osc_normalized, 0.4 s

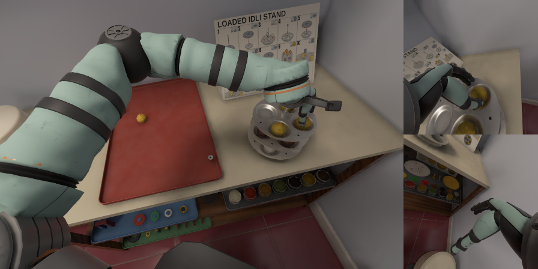R 303 -409 72, -7 7 -100, 100 -2 -7, 81, tips 13 -10 103, 18 89 104, 3 90 105. L 565 -92 154, 0 -35 -94, -98 18 -6, 42, tips 12 -12 104, 20 -67 105, 5 -67 105. Base. Head 22 41. Camera 179 30 506, 54 28 -79, 36 -93 -8

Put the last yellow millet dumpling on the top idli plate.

[0.000, 0.000, 0.000, 0.000, 0.000, 0.000, -1.00, 0.000, 0.000, 0.000, 0.000, 0.000, 0.000, 0.000, 0.000, 0.000, 0.051, 0.330, 0.150, 0.054, 0.005, 0.206, -0.15, -0.001, 0.017, 0.000, 0.000, -0.014, 0.001, 0.000, -0.012, 0.000, 0.000, 0.000, 0.000, 0.000, 0.000]
